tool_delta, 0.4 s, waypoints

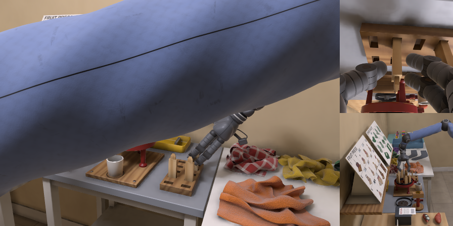R 103 320 712, -59 79 14, -29 -4 -96, 25, tips 0 -25 176, 15 22 178, -15 23 178. Base. Camera 395, 1 24 97, 100 -3 0

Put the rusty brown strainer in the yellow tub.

R491500487500500500502t500499500i500501500m500501500 B500500500
